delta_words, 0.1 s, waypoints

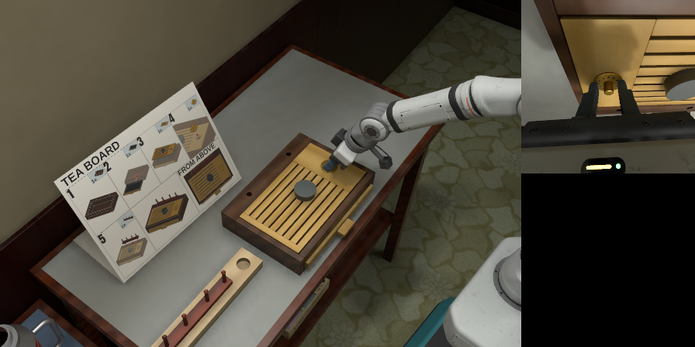R 171 1141 1003, -39 89 24, -52 0 -85, 28. Base. Camera 1224, -1 76 65, 100 1 0

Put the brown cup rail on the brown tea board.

R left 1 down 1 tipright 1 open 5 B499500500
